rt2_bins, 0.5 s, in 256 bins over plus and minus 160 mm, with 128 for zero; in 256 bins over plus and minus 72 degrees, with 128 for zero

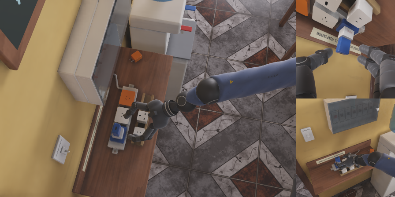R 736 -211 1021, 50 62 -60, -83 54 -14, 63, tips 0 -44 177, 15 42 178, -15 42 178. Base. Camera 463 3 2210, 23 -27 -93, -78 -63 -1

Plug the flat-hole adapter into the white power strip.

0 121 110 120 115 143 188 149 128 128 128 128 128 128 128 128 128 128 128 128
